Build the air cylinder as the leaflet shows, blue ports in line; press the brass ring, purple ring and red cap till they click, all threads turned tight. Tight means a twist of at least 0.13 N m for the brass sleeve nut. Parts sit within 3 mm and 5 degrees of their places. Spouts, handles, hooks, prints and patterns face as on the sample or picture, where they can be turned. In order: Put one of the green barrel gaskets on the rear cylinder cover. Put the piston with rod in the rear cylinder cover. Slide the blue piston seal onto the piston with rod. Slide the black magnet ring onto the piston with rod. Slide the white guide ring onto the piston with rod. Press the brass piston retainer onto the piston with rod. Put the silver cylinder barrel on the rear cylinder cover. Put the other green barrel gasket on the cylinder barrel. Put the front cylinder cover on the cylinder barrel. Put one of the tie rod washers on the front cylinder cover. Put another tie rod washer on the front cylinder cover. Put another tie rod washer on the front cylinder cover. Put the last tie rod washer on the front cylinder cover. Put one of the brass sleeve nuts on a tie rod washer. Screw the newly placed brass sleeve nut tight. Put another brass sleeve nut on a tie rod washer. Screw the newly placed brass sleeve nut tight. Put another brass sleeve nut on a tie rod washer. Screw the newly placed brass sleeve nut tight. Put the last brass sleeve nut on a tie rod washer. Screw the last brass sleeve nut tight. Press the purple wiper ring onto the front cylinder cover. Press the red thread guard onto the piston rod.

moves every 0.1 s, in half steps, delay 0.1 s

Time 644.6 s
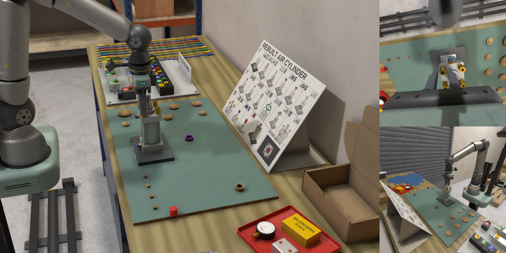C529 R461661558500600500481500598025e379567564

hold
R500500500500486500500
R500500500500448500500
R500500500500412500500
R500500500500400500500
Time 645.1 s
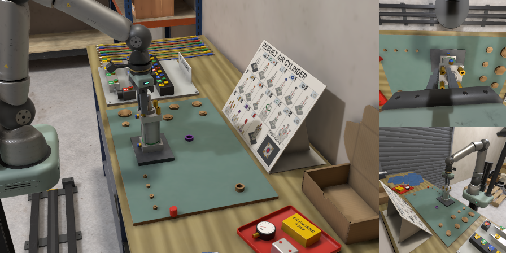C529 R461661558500600500455500589020e379567564

R500500500500398500500
R498500499500398500500
R500498500500398500500
R500498500500398500500
R500500500500398500500
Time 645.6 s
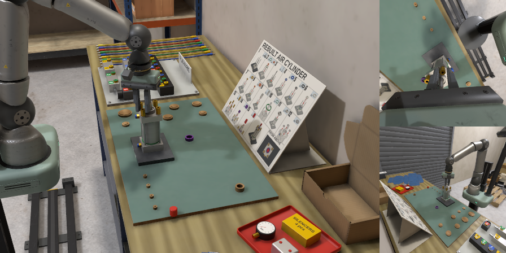C529 R461661558500600500401500513020e378566563

R500500500500398500500
R500500500500398500500
R500500500500398500500
R500500500500398500500
R500500500500398500500
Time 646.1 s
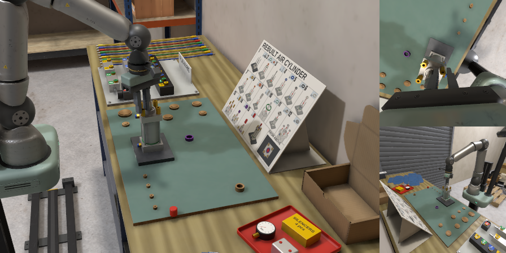C529 R461661558501600500434500425020e378566562

R500500500500396500500
R500500500500396500500
R500502500500398500500
R500500500500398500500
R500500500500398500500
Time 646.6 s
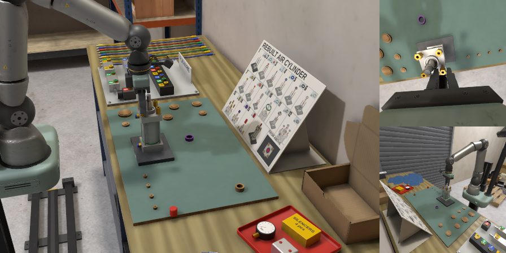C529 R461661558501600500527500404020e378566561

R500500500500398500500
R500500500500398500500
R500500500500398500500
R500500500500398500500
R500500500500398500500
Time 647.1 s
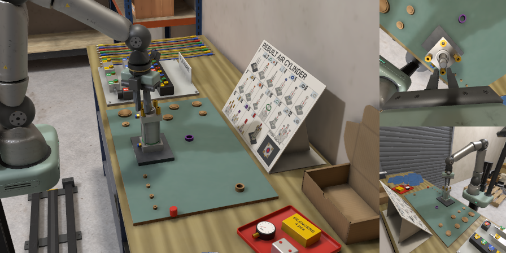C529 R461661558500600501595500469020e378566561

R500500500498410499500
R500500500498450499500
R500500500500486500500
hold
hold
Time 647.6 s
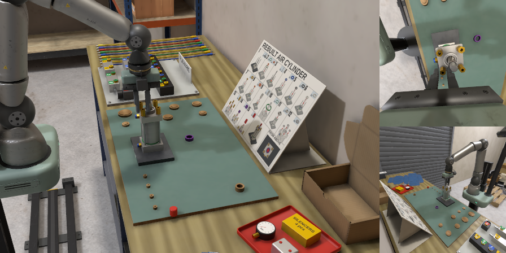C529 R461661558500600500598500520020e378566560

R500500500500500500496
hold
R500500500500500500496
hold
hold
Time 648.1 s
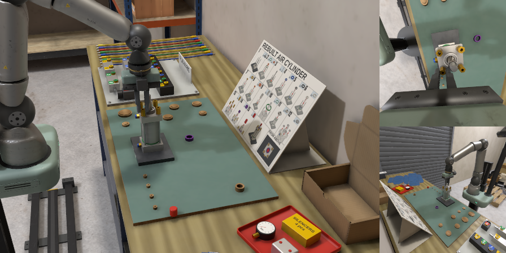C529 R461661558500600500598500520014e378566560

hold
R500500500500514500496
R500500500500552500500
R500500500500586500500
R500500500500602500500
R500500500500606500500
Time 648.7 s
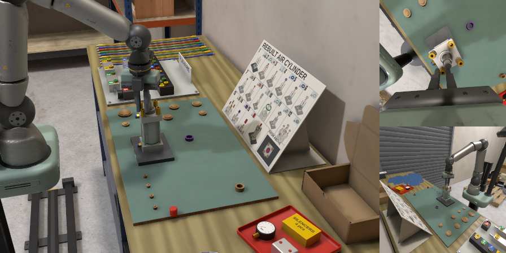C529 R461661558500600500597500474015e378566561

R500500500500604500506
R500500500500604500500
R500500500500604500500
R500500500500602500506
R500500500502604501506
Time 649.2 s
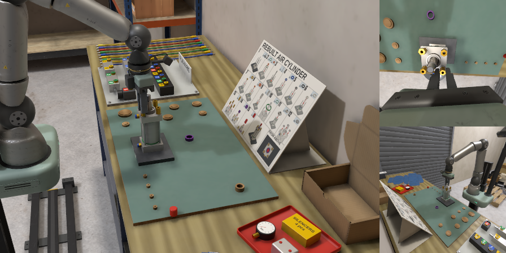C529 R461661558501600500531500405015e378566561

R500500500500604500500e500500510
R500500500500604500500
R500500500500604500500
R500500500500604500500
R500500500500604500500
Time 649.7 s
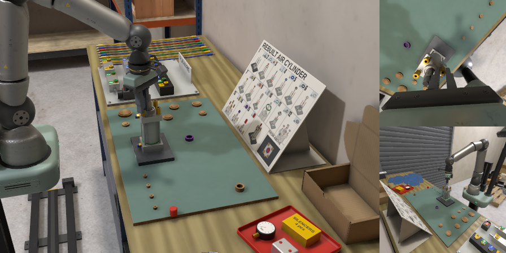C529 R461661558500600500438500422015e378566562

R500500500500604500500
R500500500500604500500
R500500500500604500500
R500500500500604500500
R500500500500604500500
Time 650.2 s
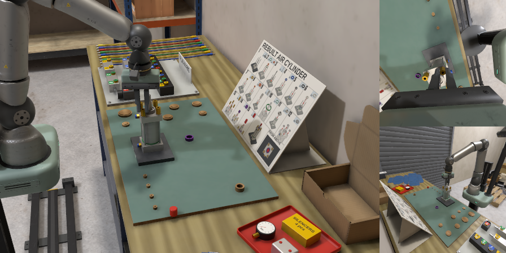C529 R461661558499600500400499509014e379566563

R500500500498596499500
R500500500498570499500
R500500500500544500500
R500500500500536500500
R500500500500534500500
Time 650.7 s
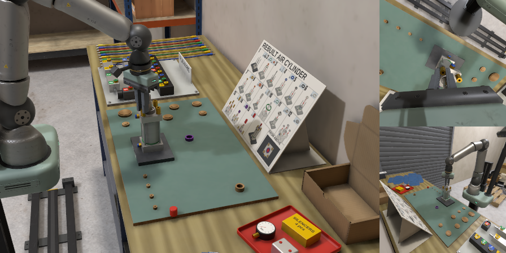C529 R461661558499600500428500570014e379566563

R500500500500532500500
R500500500500528500500
R500500500500516500506
hold
hold
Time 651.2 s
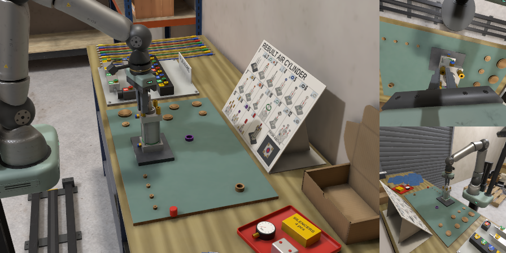C529 R461661558499600500447500585013e379566564

hold
hold
R500500500500500500510
R500500500500500500507
hold
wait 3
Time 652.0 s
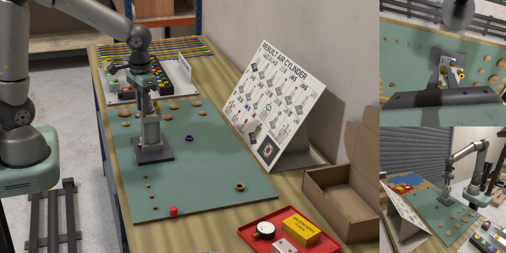C529 R461661558499600500447500585020e379566564

R500500500500500500496
hold
R500500500500500500496
hold
R500500500500500500497
